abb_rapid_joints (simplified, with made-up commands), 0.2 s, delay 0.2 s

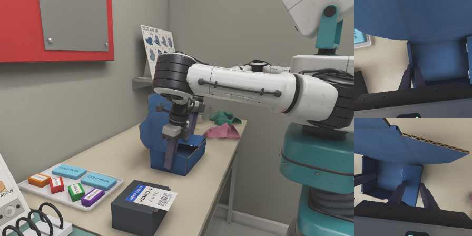R joints 94 29 -100 83 -79 69 -135, 532 -79 72, 4 24 -97, 13 -96 -24, 49. L joints 99 28 -113 98 -95 69 -102, 501 124 32, 17 3 -99, 12 -99 -1, 9. Torso joints 374. Base. Camera 74 784 429, 50 -83 -27, -85 -52 3
T_ROB_R: MoveAbsJ [93.6,28.5,-100.2,83.3,-79.2,69.2,-134.9], v10, fine, tool0;
T_ROB_R: g_MoveTo 48.7;
T_ROB_L: MoveAbsJ [98.8,28.0,-112.6,97.9,-94.9,69.1,-101.9], v10, fine, tool0;
T_ROB_L: g_MoveTo 9.3;
Set_torso [374.3];
Set_base [0.0,0.0,0.0];

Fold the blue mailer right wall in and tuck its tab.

T_ROB_R: MoveAbsJ [95.8,25.8,-106.1,90.0,-91.0,67.4,-122.5], v150, fine, tool0;
T_ROB_R: g_MoveTo 28.8;
T_ROB_L: MoveAbsJ [98.7,27.8,-112.7,97.5,-94.7,69.2,-102.1], v10, fine, tool0;
T_ROB_L: g_MoveTo 7.8;
